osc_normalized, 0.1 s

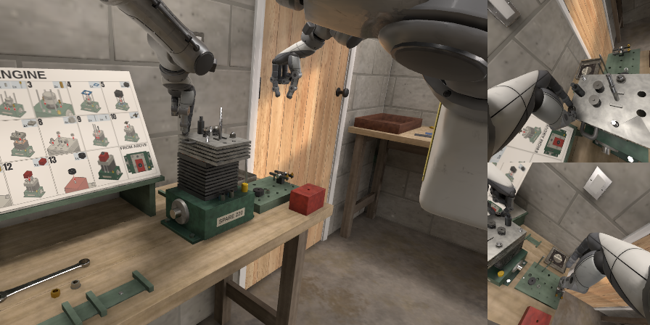R 591 -248 352, 0 0 -100, 100 0 0, 12, tips 15 31 134, 17 70 135, 7 47 80, -11 43 71. L 696 17 256, -1 1 -100, -71 71 1, 2, tips 17 -38 132, 17 -64 135, 7 -48 68, -11 -46 60. Base. Camera 43 512 422, 64 -71 -29, -73 -68 6

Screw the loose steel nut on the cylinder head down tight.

[0.002, 0.003, 0.000, 0.000, 0.000, 0.000, 0.77, 0.000, 0.000, 0.000, 0.000, 0.000, 0.000, 0.000, 0.000, 0.000, 0.000, 0.000, 0.000, 0.002, 0.001, -0.003, 0.002, -0.004, 0.298, 0.99, 0.000, 0.000, 0.000, 0.000, 0.000, 0.000, 0.000, 0.000, 0.000, 0.000, 0.000, 0.000, 0.000, 0.000, 0.000]
